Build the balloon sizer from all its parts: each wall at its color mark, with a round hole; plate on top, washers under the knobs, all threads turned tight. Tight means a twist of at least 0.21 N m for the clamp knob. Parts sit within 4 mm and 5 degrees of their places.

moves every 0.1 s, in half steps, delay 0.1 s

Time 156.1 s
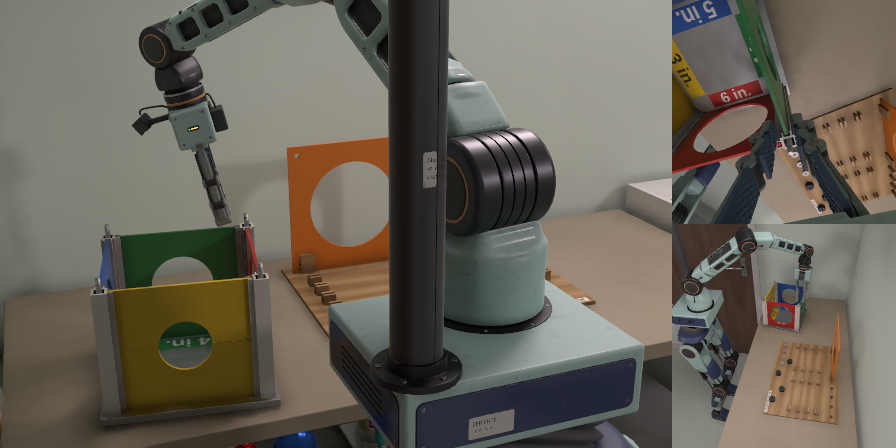C520 R448616596523597503486500599022e499520543

R547434562498556499540
R555464572497564501500
R555494572498564504500
R548514564505560516500
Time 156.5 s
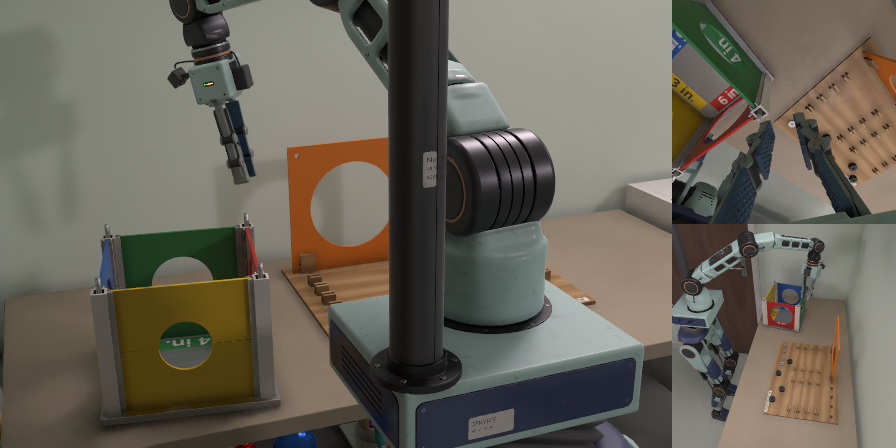C520 R458604609521598493526501596033e501523546

R538524555515552528500e575470511
R533526546524546537500e592438490
R527530540530544539500
R521532538533542537500
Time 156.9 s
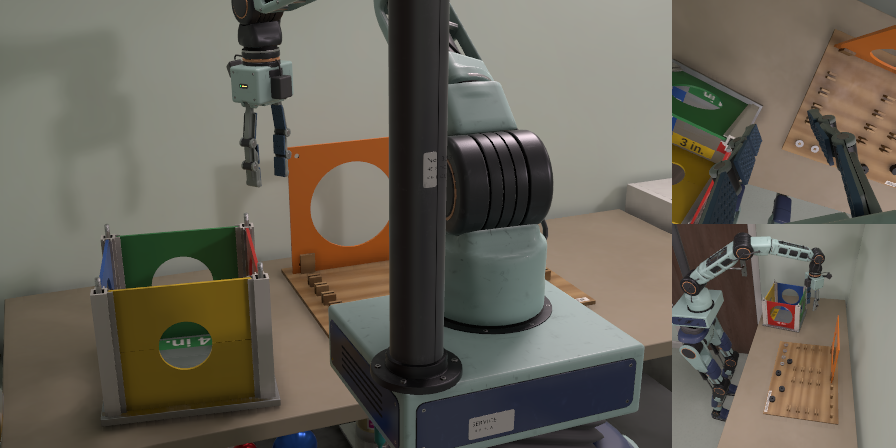C520 R467610620498600501561500579062e514520550

R520534537536542536500
R521538535539542533500
R521538533541542530500
R519538530541540525500
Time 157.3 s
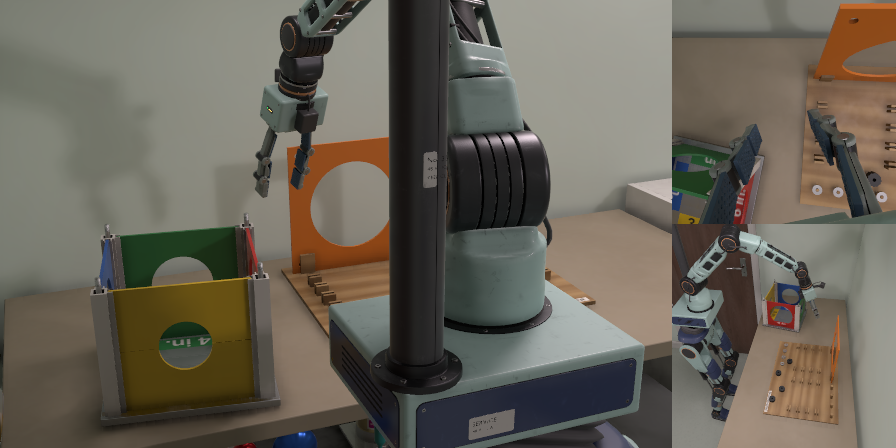C520 R472618628479592532583500556062e526508542

R516538526541536521500
R516542526544526520500
R517546529550516521500
R523550534556510521500e395572521
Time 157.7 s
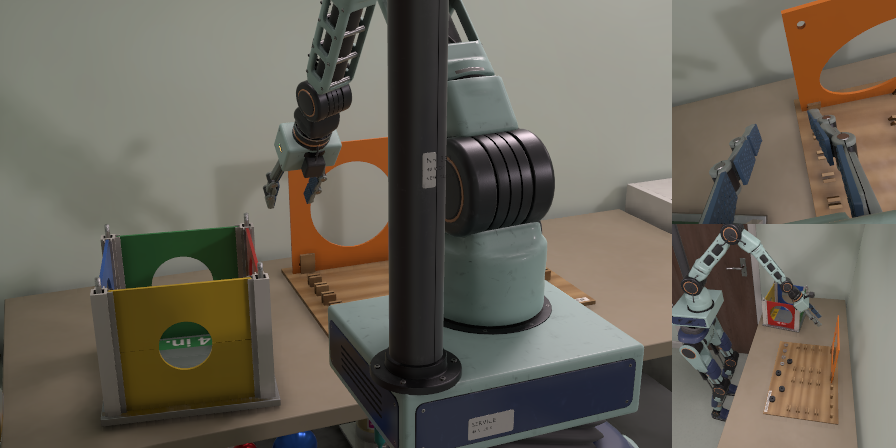C520 R476626635476573564594501535062e513506536

R525550535562506520500e418602548
R525550530559504516500
R521546524553502515500
R515536519543500513500
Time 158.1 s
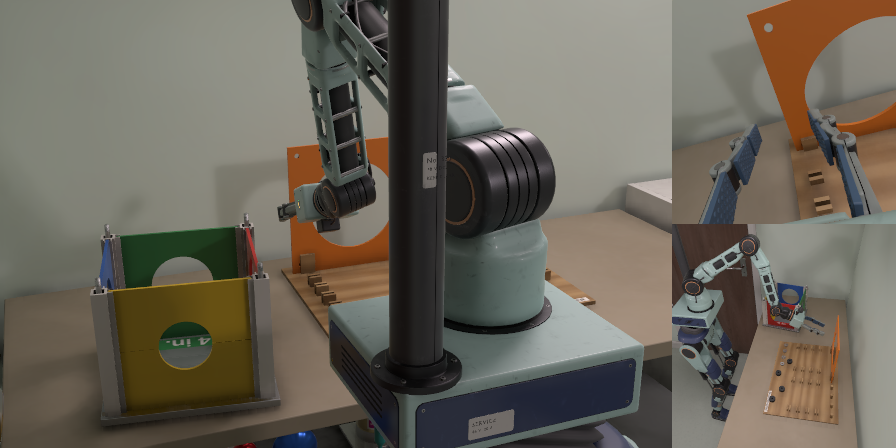C520 R481636642471536588595500532062e495526545

R511526510531500509500
R506516505518500504500
R504506502508500502500
hold
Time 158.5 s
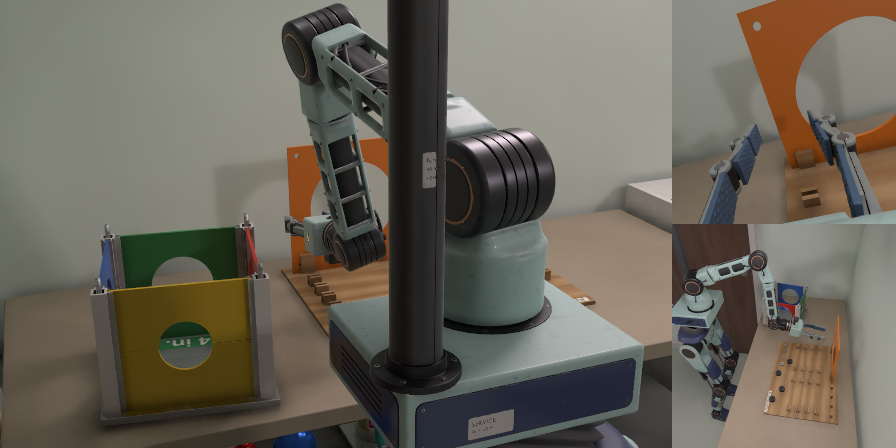C520 R483641645469517593595499532062e492545553

hold
R490500529501502498500
R483498556
R480500566
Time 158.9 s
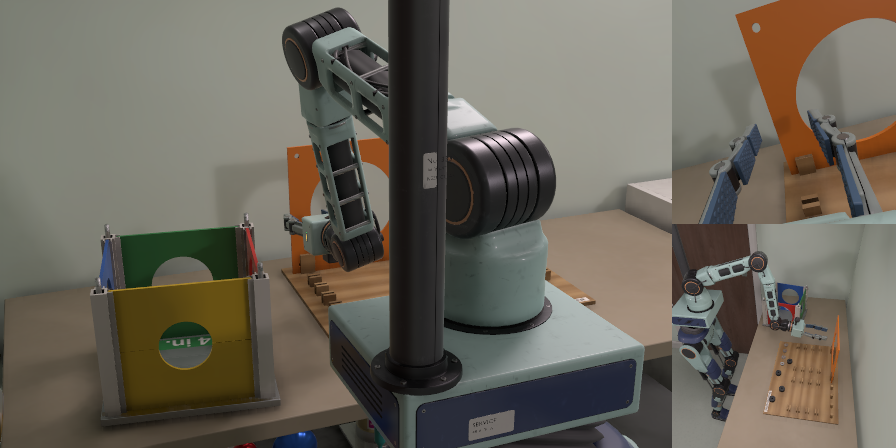C520 R481641649470516594595498531062e492547554

R482502558
R486504547500500500500
R489504535
R494502517
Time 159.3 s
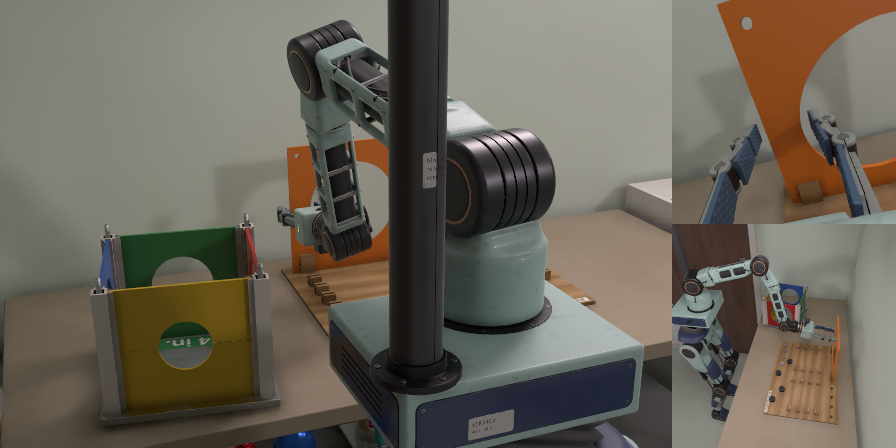C520 R478641661470515594595498531062e494551556

hold
hold
R500500500500500500460
R500500500500500500460
R500500500500500500460
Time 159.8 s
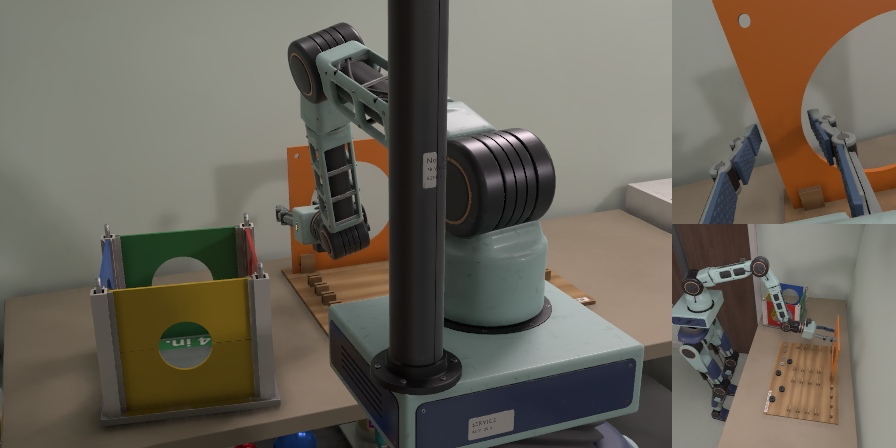C520 R477642662470516594595498531062e494552556

R500500500500500500460
R500500500500500500460
R500500500500500500490
R500500500500500500490
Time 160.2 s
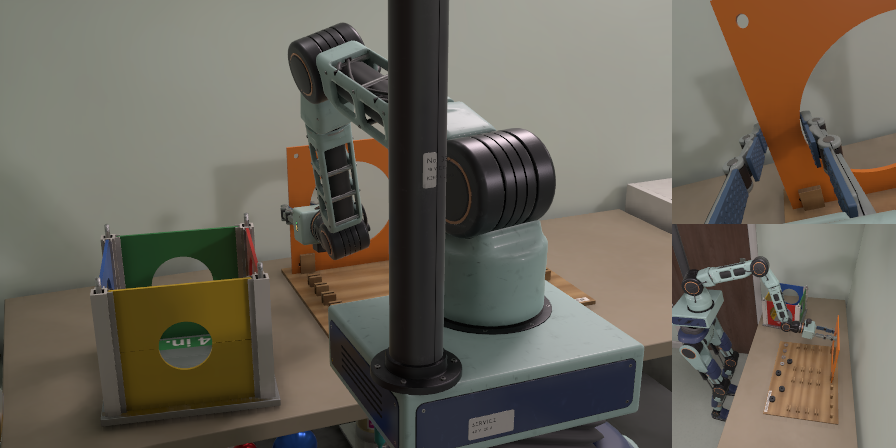C520 R477642662470516594595498531042e494552556

R500500500500500500490
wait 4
R500478500
R500454500
R498434499499500497500
R496426496497500496500
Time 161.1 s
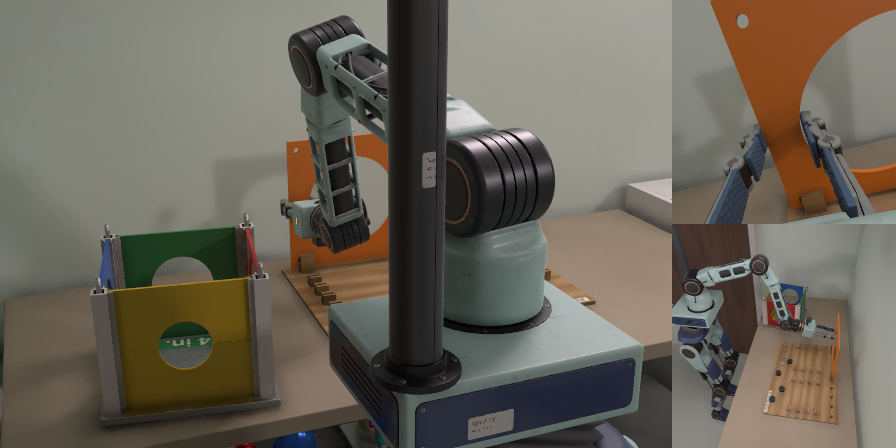C520 R477637662470516594595499531042e494548555

R488414483486500493500
R480400468472500488500
R471398450460498482500
R465410436450498479500
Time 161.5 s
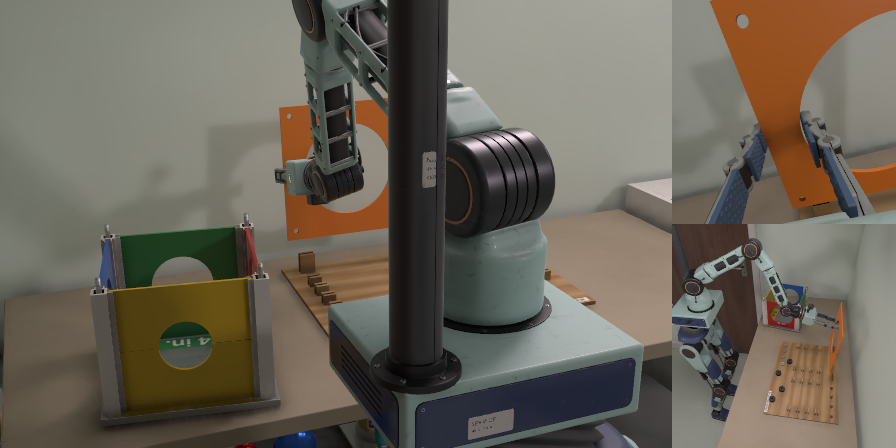C520 R475619658471528592595499531042e497526546

R459424426444498479500
R458438423444502479500
R460456424446512482500
R460470428451526487500e462494459
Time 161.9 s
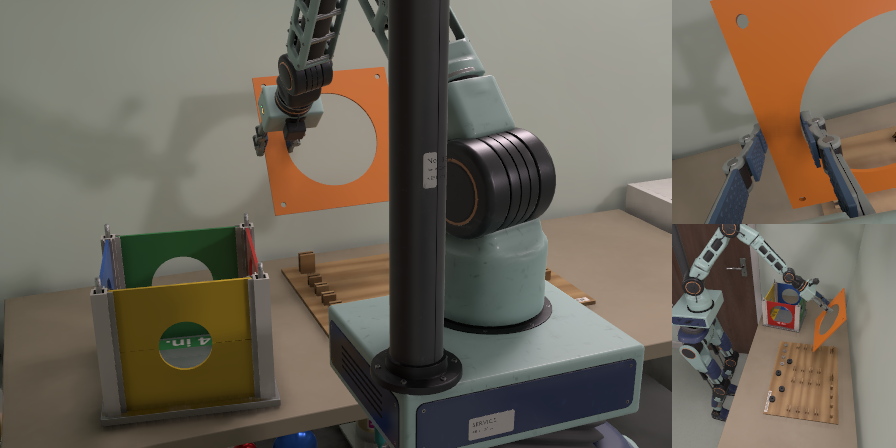C520 R467603643478566572595498530042e504503526

R463482435453536490500e450514479
R470488440457542492500e447528498
R466494438459544497500
R465500440460544500500
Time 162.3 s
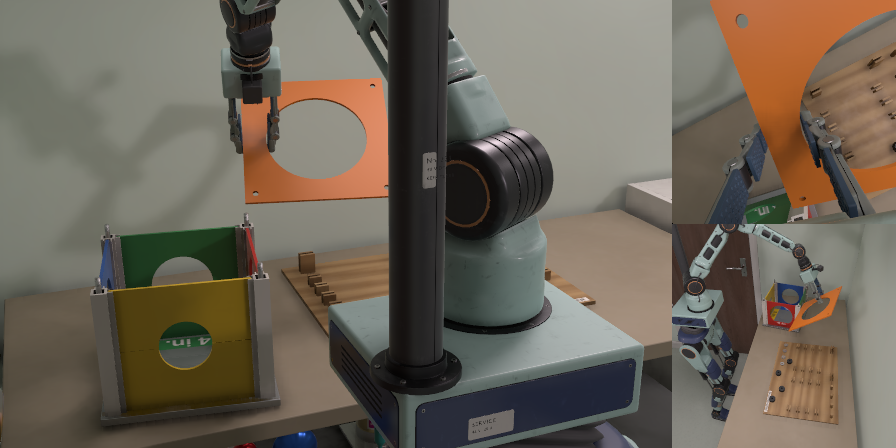C520 R460597629499588547600499505042e495504521

R469504442458544504500
R469508442458544508500
R467512441458546513500
R465514440461546516500
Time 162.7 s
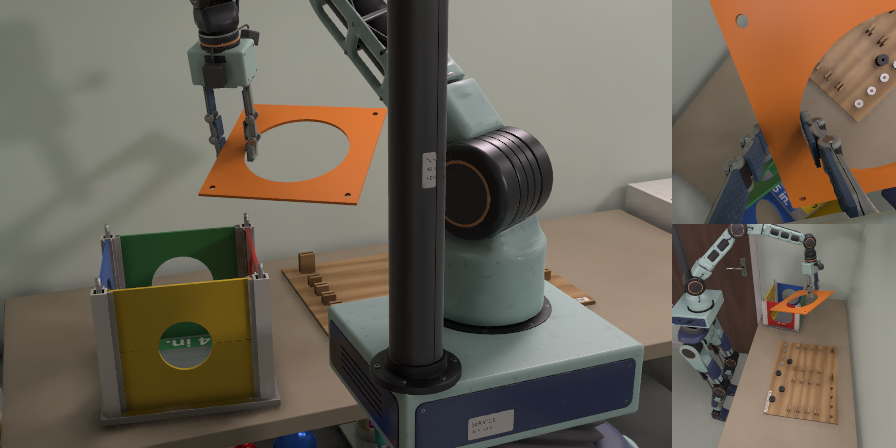C520 R453597616506598517596499471042e489512527

R465518440464546518500
R465522440469548518500
R462528437480554513500
R460532433493558505500
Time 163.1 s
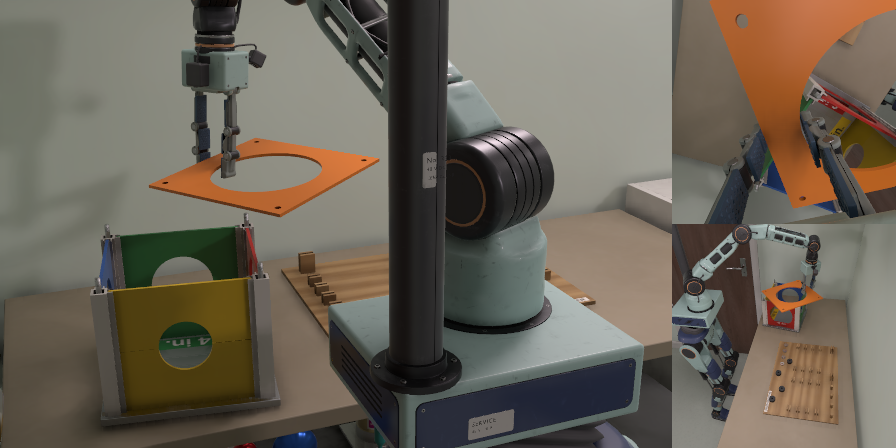C520 R445601603494599491579499438042e490516532

R460538428498560499500
R463538435496558498500
R469536446496552498500
R473530455498544499500
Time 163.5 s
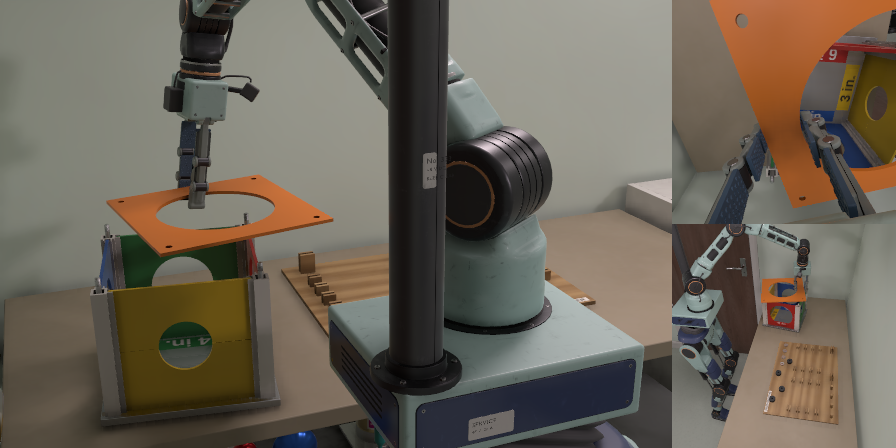C520 R437609588486599493543500410042e487510521

R481522466498530499500
R488512479498518499500
R497504492498508499500
R499500497
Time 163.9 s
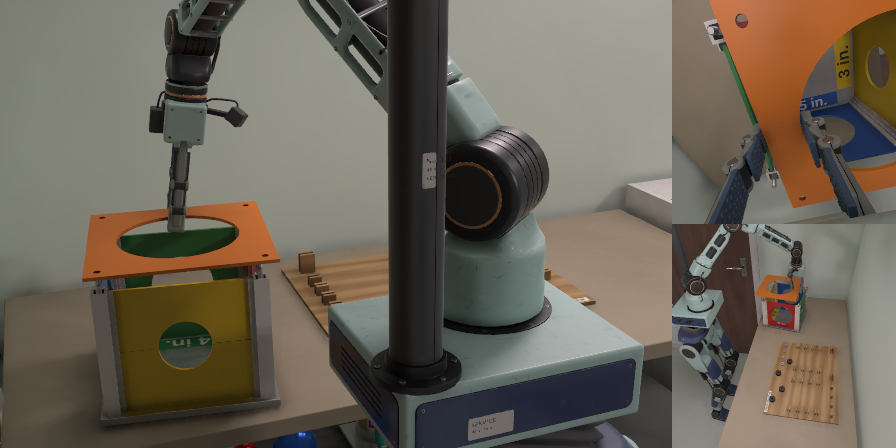C520 R432614581485599497519500402042e484508515

R500498500496500500500
hold
hold
R498504517
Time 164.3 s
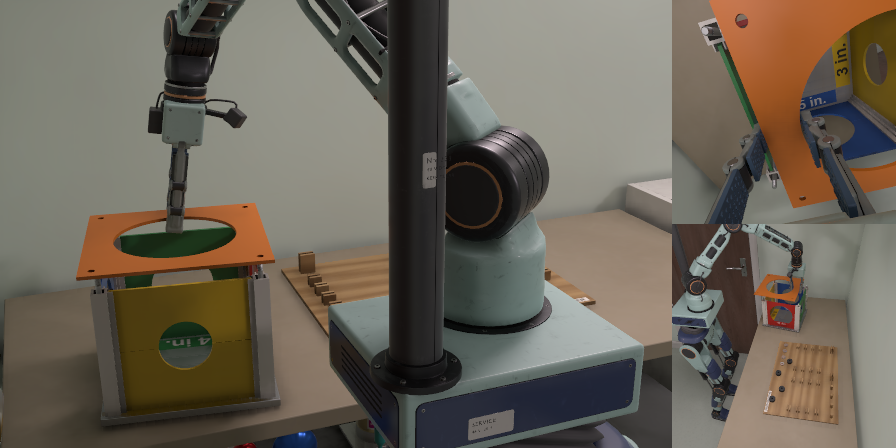C520 R432614581485599496518498402042e484508515

R496508534
R496510543
R497508541500502500500
R499510529
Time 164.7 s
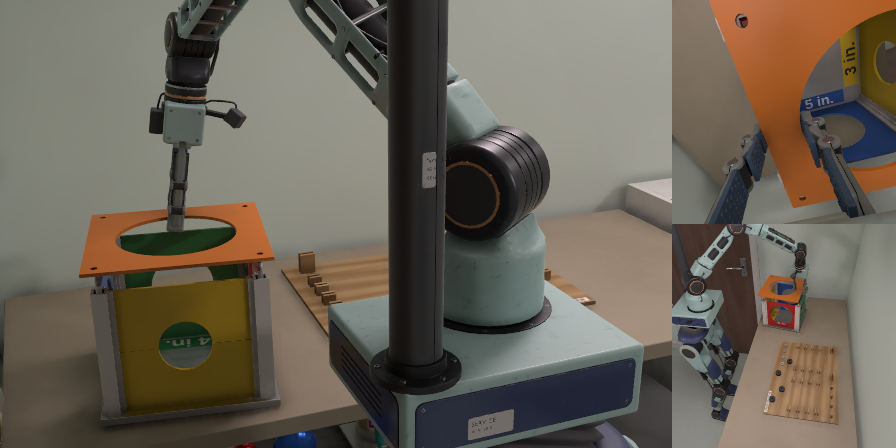C520 R432616587486599495518498402042e483512520

R499512515
hold
hold
R501498498
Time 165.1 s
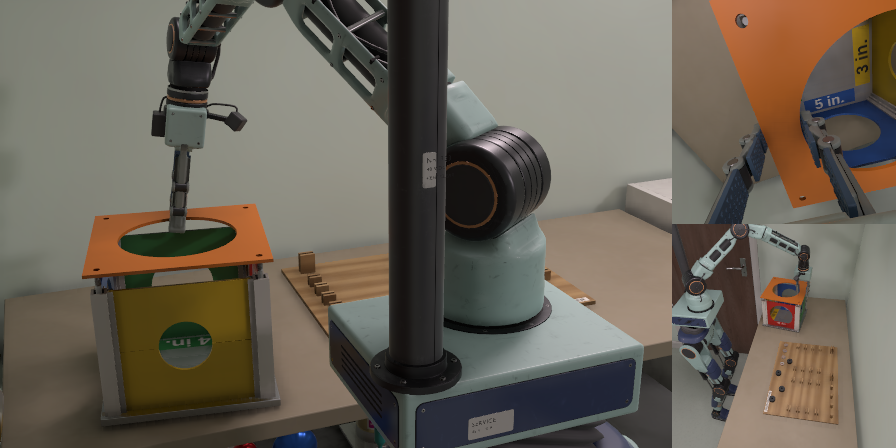C520 R431618591485599496518499402042e482515523

hold
hold
R500504500
R500508500
R500510500
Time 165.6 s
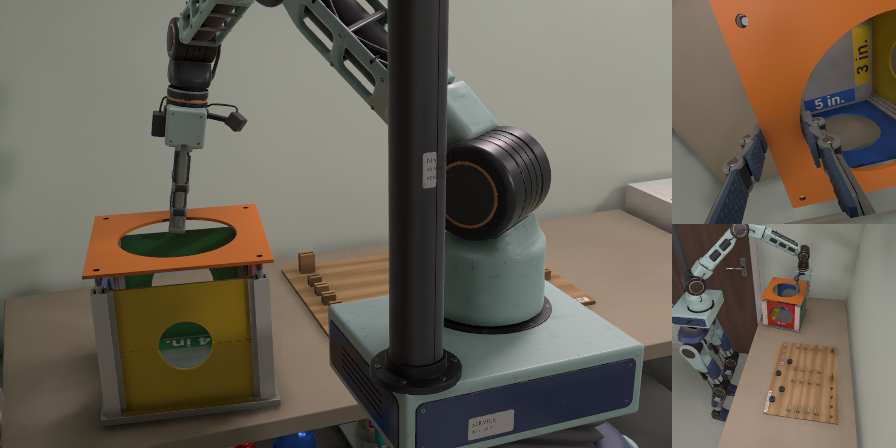C520 R431618591485599496518499402042e482515523

R501508498
R501514498
R500500500
hold
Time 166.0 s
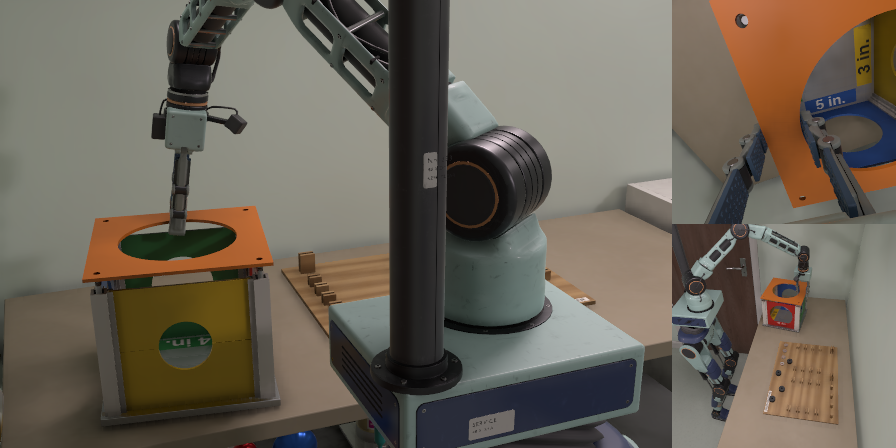C520 R431619591485599497518499402042e481516523

hold
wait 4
R499502502
R498502499
R499502497
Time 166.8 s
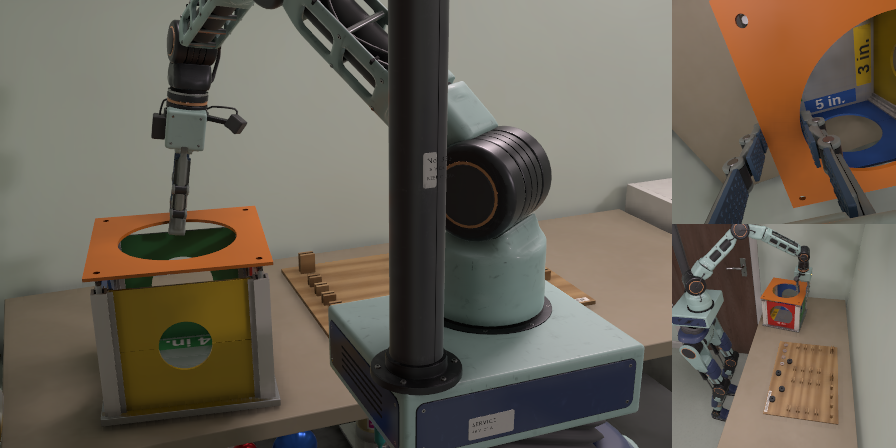C520 R431619591485599496518499402042e481516523

R500502496
R501502494
R504502497
R504498500
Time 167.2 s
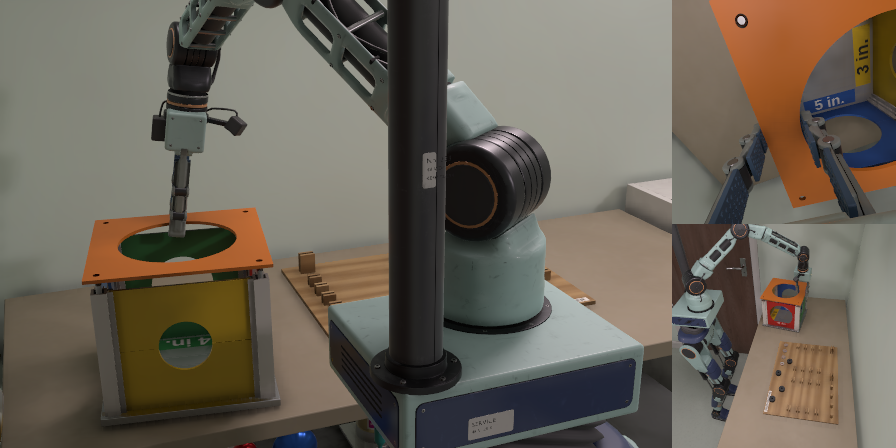C520 R431620591485599496518499402042e481516523

R504496504
hold
R500498504
R500500504
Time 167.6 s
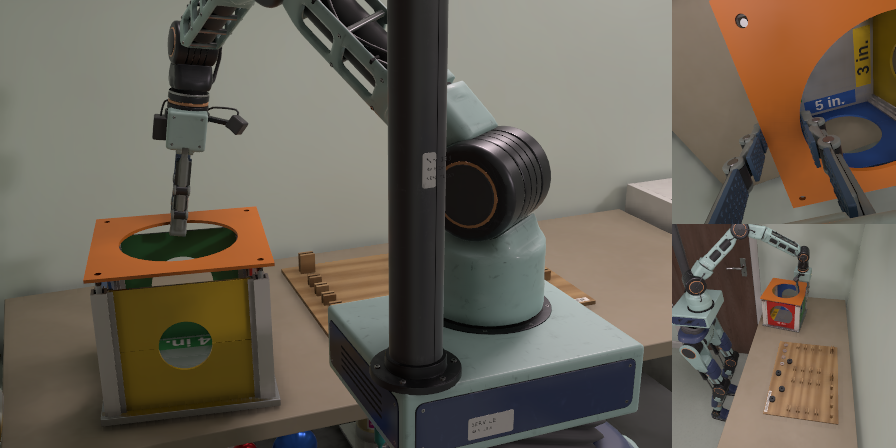C520 R432619591485599496518499402042e482515523

R498500504
R496500503
hold
R500498500
